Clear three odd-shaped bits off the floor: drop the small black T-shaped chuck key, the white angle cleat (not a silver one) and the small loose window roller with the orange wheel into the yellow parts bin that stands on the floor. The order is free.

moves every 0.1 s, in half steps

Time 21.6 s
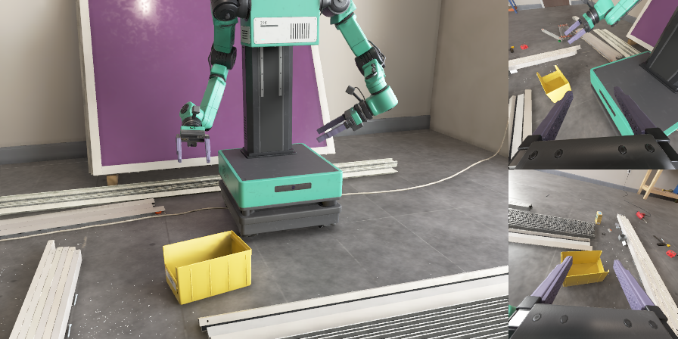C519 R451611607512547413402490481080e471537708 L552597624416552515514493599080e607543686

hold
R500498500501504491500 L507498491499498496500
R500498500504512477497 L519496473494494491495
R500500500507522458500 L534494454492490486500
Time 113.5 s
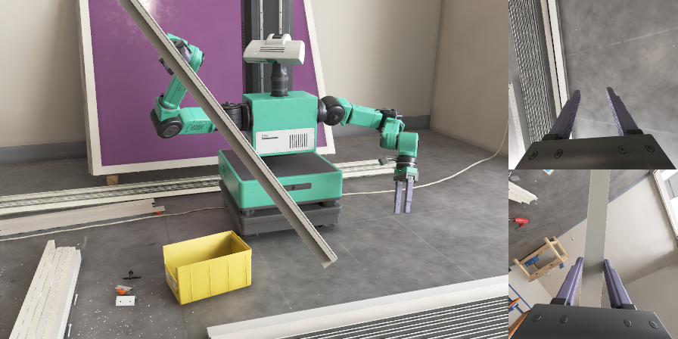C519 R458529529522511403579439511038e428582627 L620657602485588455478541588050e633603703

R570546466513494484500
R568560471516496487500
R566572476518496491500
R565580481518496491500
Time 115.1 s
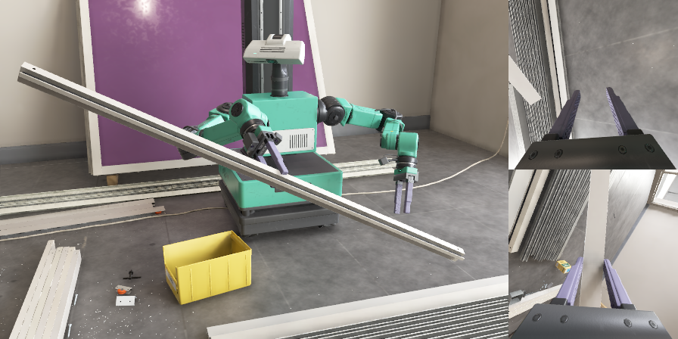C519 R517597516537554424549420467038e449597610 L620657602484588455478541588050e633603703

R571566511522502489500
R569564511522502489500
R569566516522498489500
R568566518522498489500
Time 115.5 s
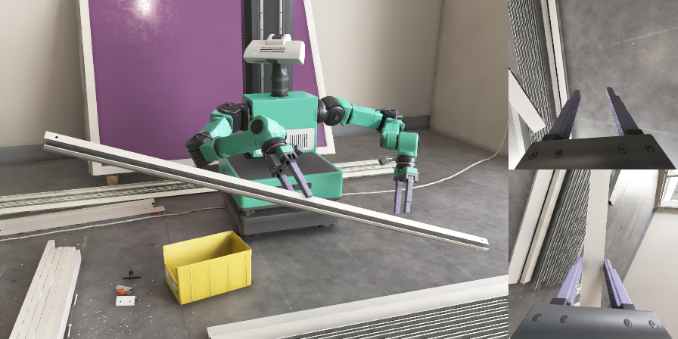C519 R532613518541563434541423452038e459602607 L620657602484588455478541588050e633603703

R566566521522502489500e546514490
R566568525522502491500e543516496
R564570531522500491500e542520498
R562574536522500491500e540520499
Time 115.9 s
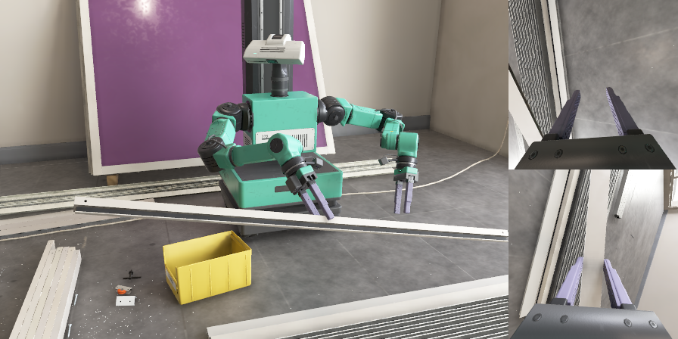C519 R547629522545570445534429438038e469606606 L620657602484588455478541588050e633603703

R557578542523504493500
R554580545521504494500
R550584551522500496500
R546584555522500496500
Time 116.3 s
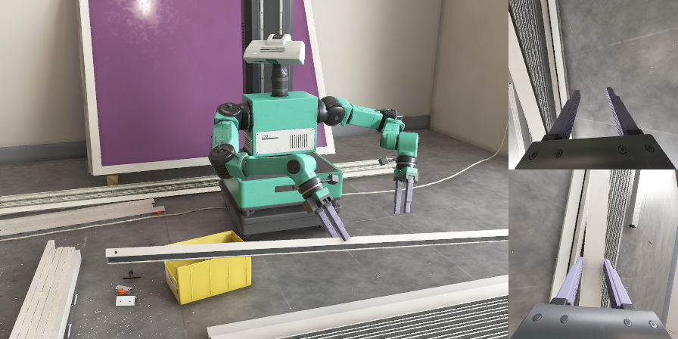C519 R559648531548576456528440425038e477612608 L620657602484588455478541588050e633603703

R540584557520504496500
R536584559520506496500e523530515
R532582560520502496500e520526513
R528578555518502497500
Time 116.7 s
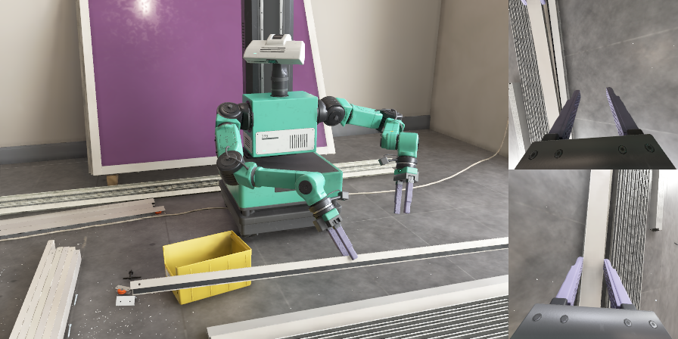C519 R568668544549581467523452416038e482619611 L620657602484588455478541588050e633603703

R523574547513504499500
R516568535509504501500
R509560522
R502552510504498499500
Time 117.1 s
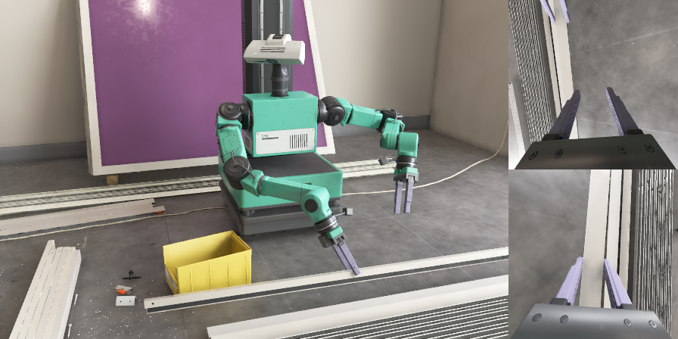C519 R572684552549583473521458412038e487625616 L620657602484588455478541588050e633603703

R499542503
R498534501
R500524500
R499518498500500500510
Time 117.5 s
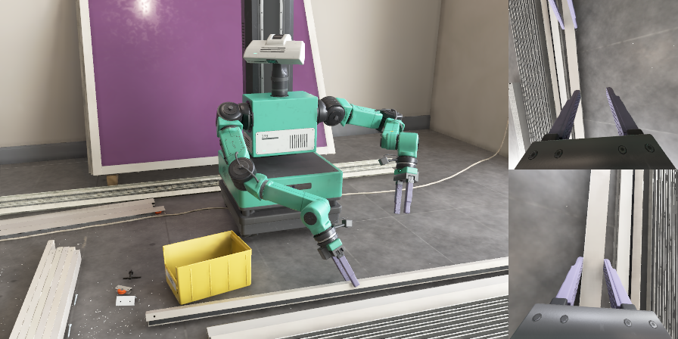C519 R572693552548583473521459411038e490626618 L620657602484588455478541588050e633603703

R500508500500500500500
hold
hold
hold
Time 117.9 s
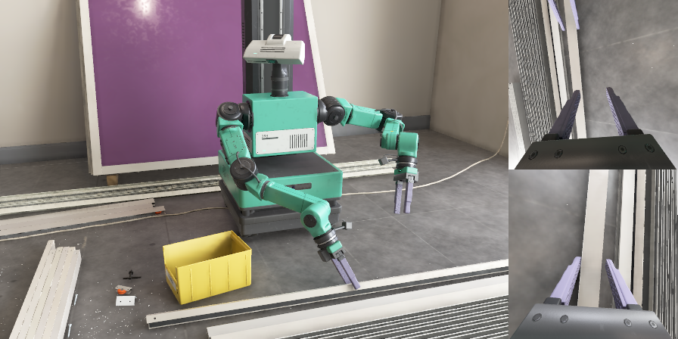C519 R572694552548583473521459411048e491626618 L620657602484588455478541588050e633603703

hold
hold
hold
R500500500
hold
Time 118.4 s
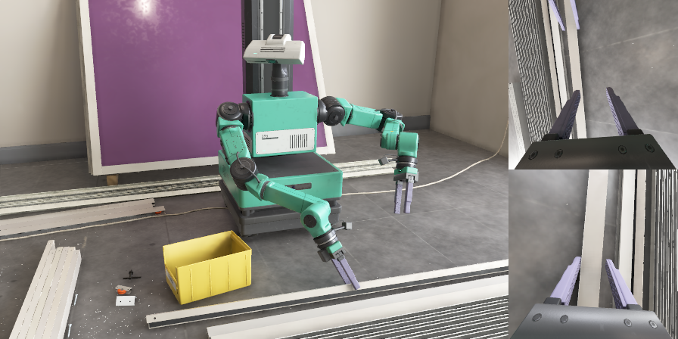C519 R572694552548583473521460411048e491626618 L620657602484588455478541588050e633603703

hold
hold
R491480504
R480460508e452500487
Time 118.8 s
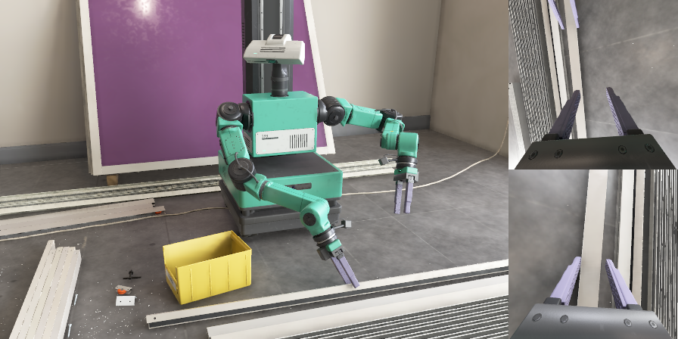C519 R571692552548583473521459411048e490627618 L620657602484588455478541588050e633603703

R466442507503508497500
R456432502506514493500
R451432491509522490500
R453436480513530489500
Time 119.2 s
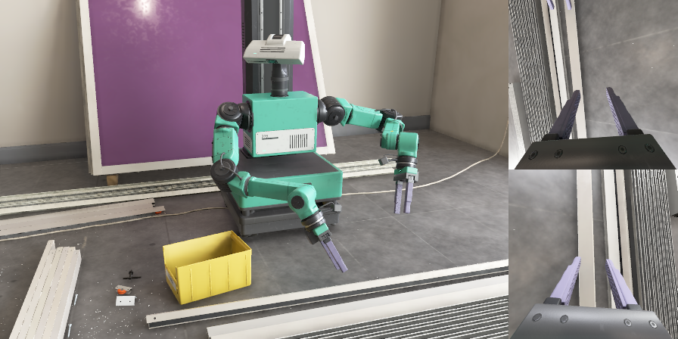C519 R562678552549582471507463407048e476627616 L620657602484588455478541588050e633603703

R453440473515532488500
R453444473515532488500
R453446473513534489500e468488495
R455444473513534489500e471488497
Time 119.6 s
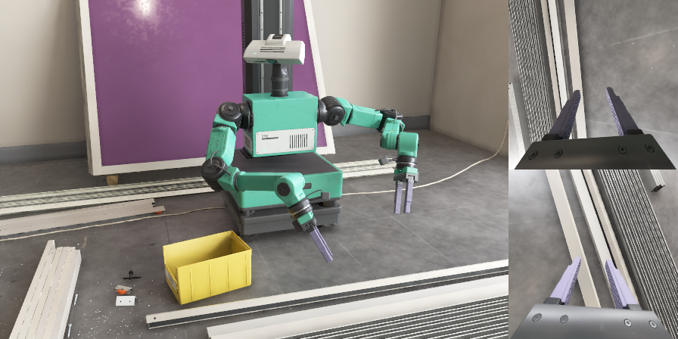C519 R551666546549581466480473406048e468625616 L620657602484588455478541588050e633603703

R455442473512532487500e484500502
R453446473514532486500e496512510
R450446472513534489500e504516511
R445448475513534489500e508516510
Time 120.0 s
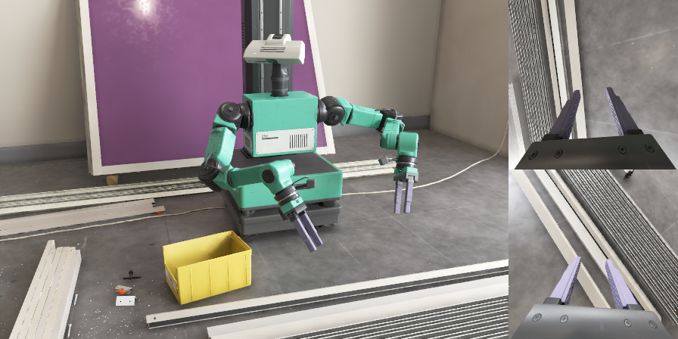C519 R541654540548579462455485412048e466627617 L620657602484588455478541588050e633603703

R438450475513534489500e511520513
R430452474511534489500e524524516
R415458476509534490500e526524518
R403464478508534493500e519520516
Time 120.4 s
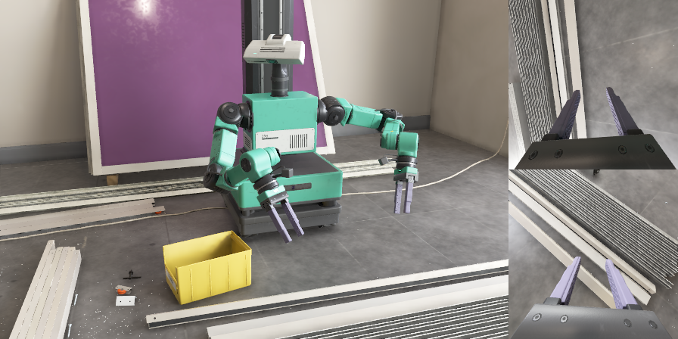C519 R524645535545578457433497425048e470631620 L620657602484588455478541588050e633603703

R395476484507530495500e503514514
R392484487503526497500e497512514
R389490490502524499500e506514515
R387498493501522502500e517514510
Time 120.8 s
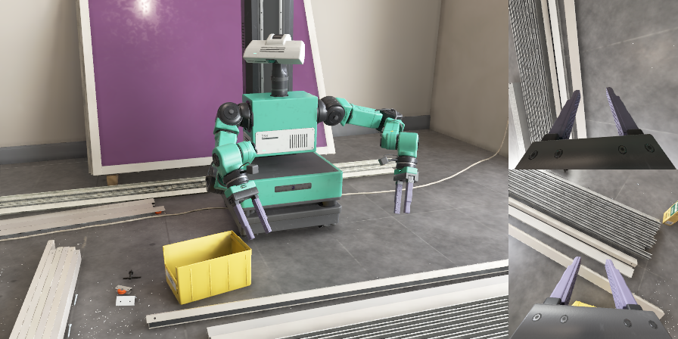C519 R500642533538578451420501440048e470634624 L620657602484588455478541588050e633603703

R388502495501520502500e507510508
R388502495501518502500e485502506
R386500494499518503500e469498504
R386502496499518503500e463498504
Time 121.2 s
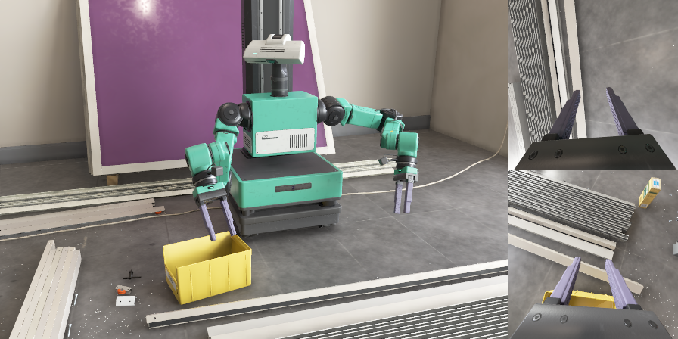C519 R475642532530579446412500452048e468636625 L620657602484588455478541588050e633603703

R387502497500520500500e463496504
R387502502500520500500e464494506
R388508510501520502500e466498511
R392516521503520501500e468504517
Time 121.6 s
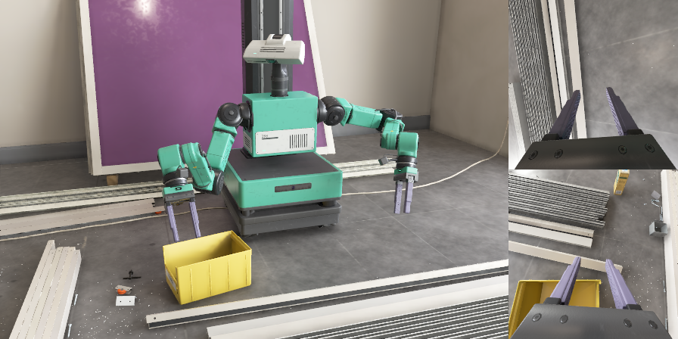C519 R451644534522579443406501465048e460635627 L620657602484588455478541588050e633603703

R398524536503518501500
R403530547503518503497
R413536558505516502500
R423540567507516502496
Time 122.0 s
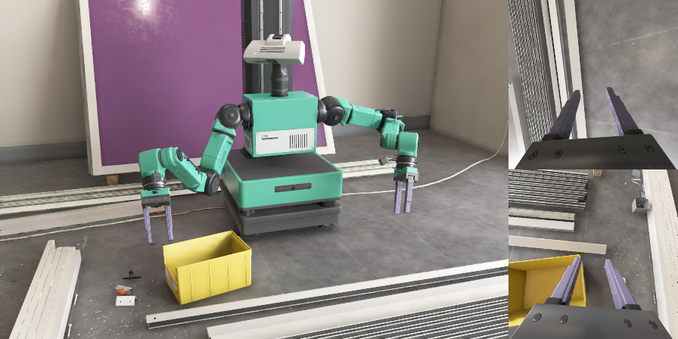C519 R431651545514581443403501477044e455638634 L620657602484588455478541588050e633603703

R431544575507514502500
R435546580507512502500e492524555
R437546581507514502500e494520554
R437546579507514502500e496518551
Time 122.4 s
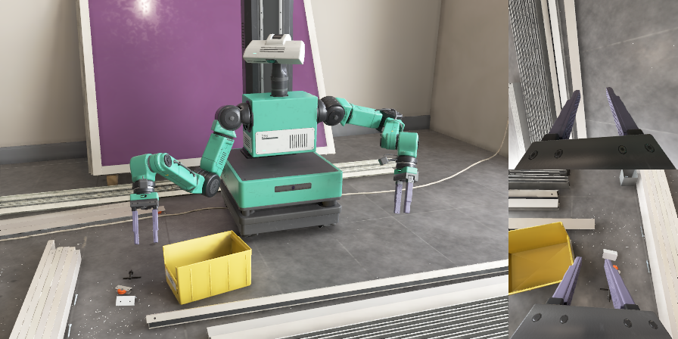C519 R417661563508583445401501488044e454643645 L620657602484588455478541588050e633603703

R437548579507512502500
R438548578507512502497
R443552572507512502500
R446558560507510502500
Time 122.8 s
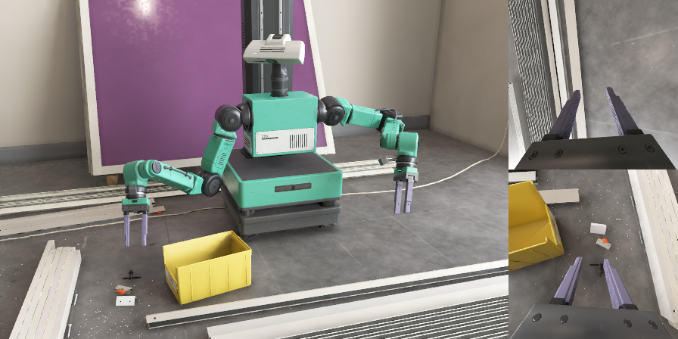C519 R404672579503586449400501496041e454646654 L620657602484588455478541588050e633603703

R457566543
R467568526
R478558515501502502500
R486542508e498500512
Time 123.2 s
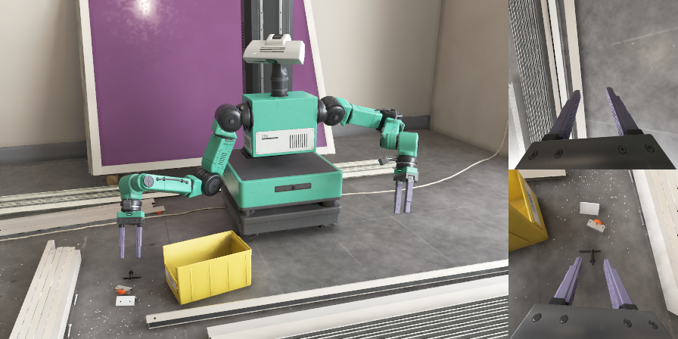C519 R397686584501586450400500498041e454647658 L620657602484588455478541588050e633603703

R493522503
hold
R500498500
hold
R500502500
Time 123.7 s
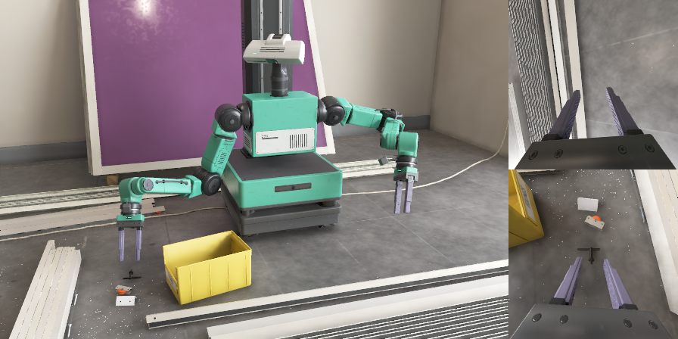C519 R397688585501587450400500498041e454647659 L620657602484588455478541588050e633603703

R502514493500498500500
R502526488
R503530490
R502528493
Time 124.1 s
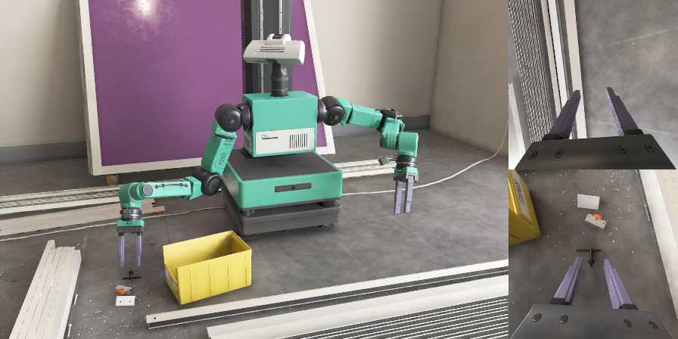C519 R397693583502587450400500497041e454647658 L620657602484588455478541588050e633603703

R502526495
R501522497500498500500
hold
R500502500
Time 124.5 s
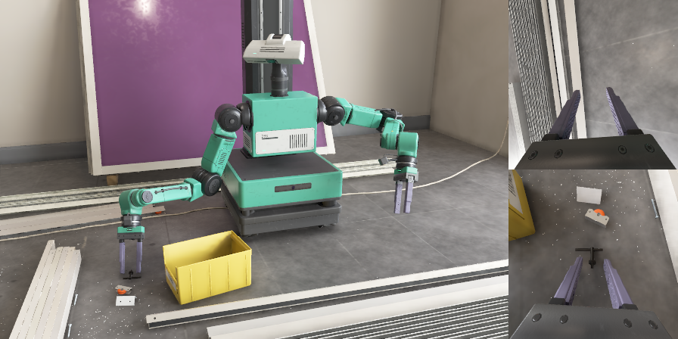C519 R397698582502587450400500496041e454647658 L620657602484588455478541588050e633603703

hold
R500500500500500500460
hold
hold
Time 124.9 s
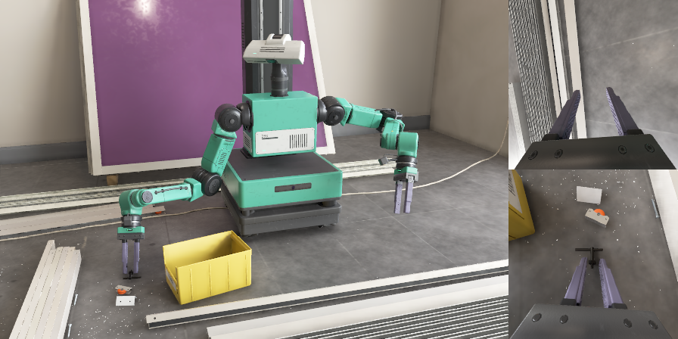C519 R397698582502587450400500496013e454647657 L620657602484588455478541588050e633603703

hold
hold
hold
R500490500
R500476500
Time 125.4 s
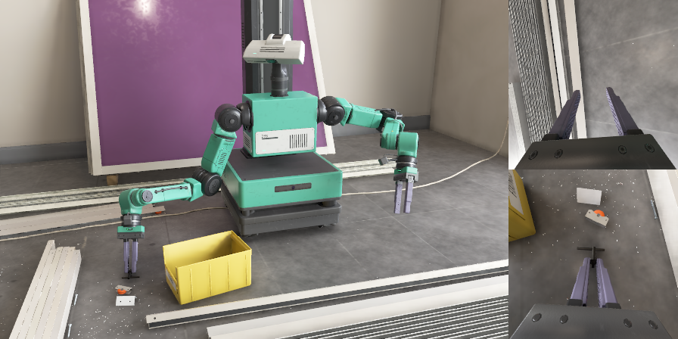C519 R397696582502587450400500496012e454647657 L620657602484588455478541588050e633603703

R500460500
R500444500
R500434500
R500432500e488496498
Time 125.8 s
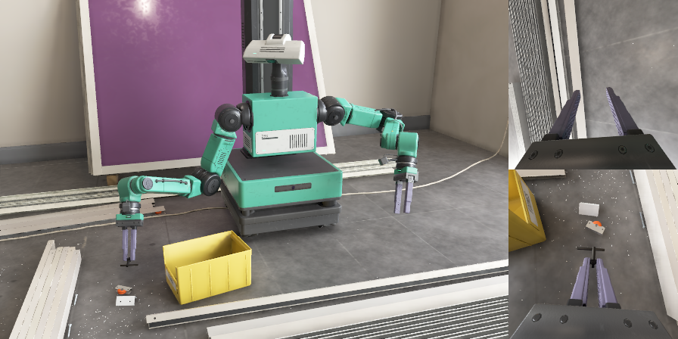C519 R397684582502587450400500497012e453646657 L620657602484588455478541588050e633603703

R500442500e487494499
R500456500
R499472498
hold
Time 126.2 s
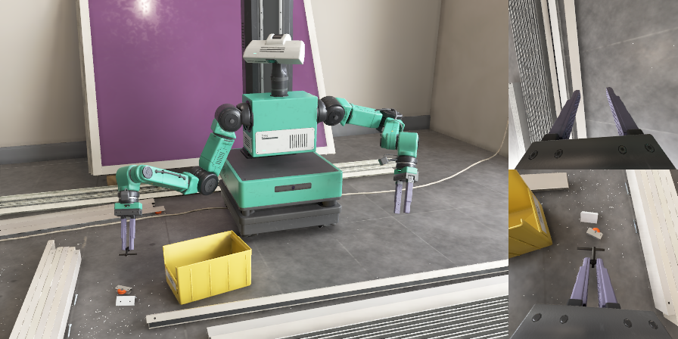C519 R397676582502587450400500497012e451645656 L620657602484588455478541588050e633603703

hold
hold
R512484497
R526466496500496500500
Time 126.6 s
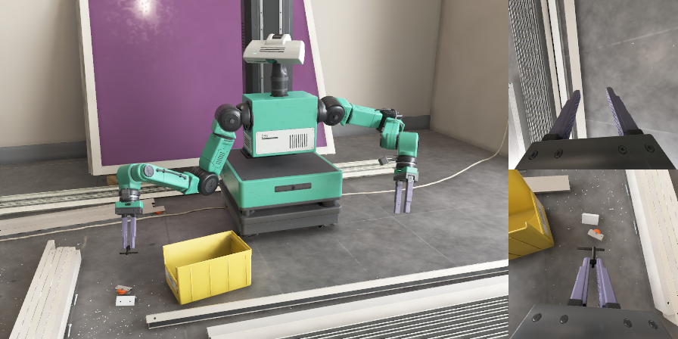C519 R399674581502587450400500496012e451645656 L620657602484588455478541588050e633603703

R542448492503492501500
R557436486502490499500
R572436482502488499500
R585444481502486499500e510502487
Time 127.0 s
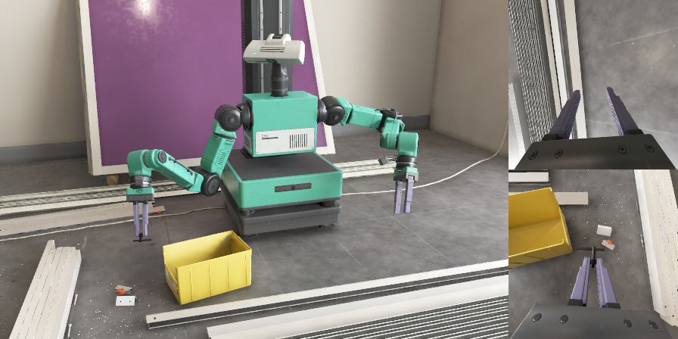C519 R412661578505587452401499489012e453646653 L620657602484588455478541588050e633603703

R593456478502484499500
R599468478504482499500
R603476477504482500500
R604484476504482500500
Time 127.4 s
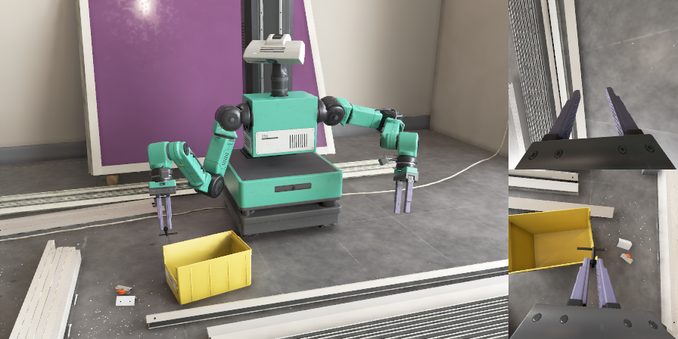C519 R434655573510589455403499476012e457646650 L620657602484588455478541588050e633603703

R603492477502482499500e520502490
R598502476502482499500e517504495
R583528480502486499500e520508507
R565552485501488497500
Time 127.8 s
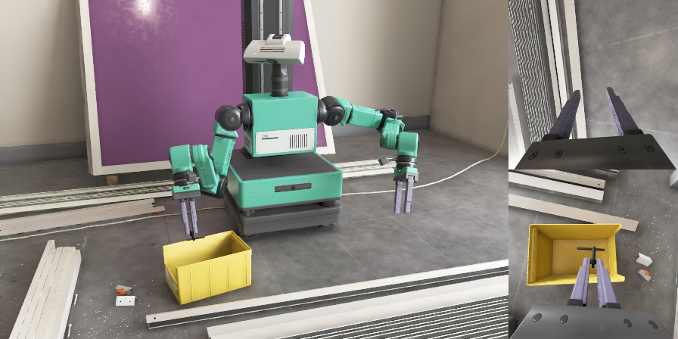C519 R453659568514590458406499465012e462647649 L620657602484588455478541588050e633603703

R540572493e510510535
R518580497500496500500e496508545
R506584500e489506543
R500580500e492504535
